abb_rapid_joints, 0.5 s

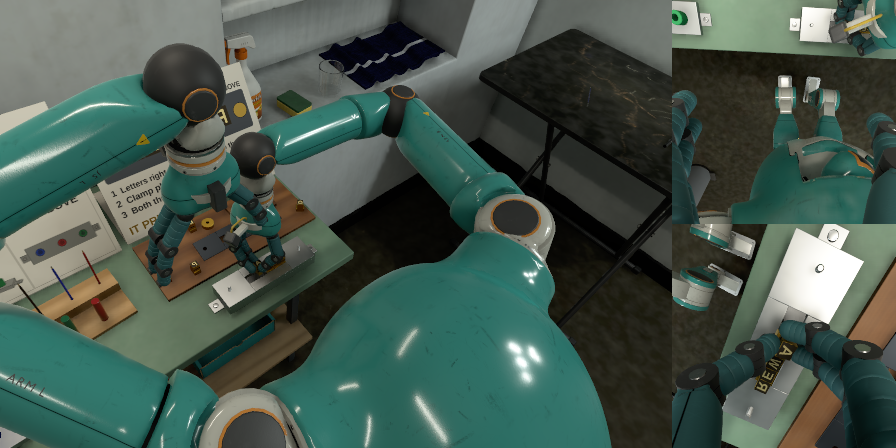R joints 113 44 -69 110 98 -88 64, 404 10 821, -14 10 -98, 88 46 -8, 3, tips 0 -12 145, 12 5 145, -12 12 147. L joints 139 68 -56 122 -49 106 5, 329 123 1051, 0 0 -100, 0 -100 0, 126, tips 0 75 145, 12 -74 147, -12 -74 147. Torso joints 336. Base. Camera -25 274 1540, 44 -47 -76, -64 -76 10
T_ROB_R: MoveAbsJ [112.8,43.8,-69.0,109.8,98.4,-87.9,63.7], vmax, fine, tool0;
T_ROB_R: g_MoveTo 3.1;
T_ROB_R: Set_thumb [0.0,-11.6,145.0];
T_ROB_R: Set_index [11.5,5.1,145.1];
T_ROB_R: Set_middle [-11.5,12.1,146.8];
T_ROB_L: MoveAbsJ [139.3,68.2,-56.3,122.1,-49.4,106.1,5.4], vmax, fine, tool0;
T_ROB_L: g_MoveTo 126.1;
T_ROB_L: Set_thumb [0.0,75.1,145.4];
T_ROB_L: Set_index [11.5,-74.1,146.5];
T_ROB_L: Set_middle [-11.5,-74.1,146.5];
Set_torso [336.3];
Set_base [0.0,0.0,0.0];

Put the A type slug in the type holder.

T_ROB_R: MoveAbsJ [111.6,44.9,-68.9,110.7,97.7,-87.1,61.5], vmax, fine, tool0;
T_ROB_R: g_MoveTo 0.0;
T_ROB_R: Set_thumb [0.0,-8.3,143.9];
T_ROB_R: Set_index [11.5,5.2,145.0];
T_ROB_R: Set_middle [-11.5,7.0,144.8];
Set_base [-0.1,0.2,0.0];
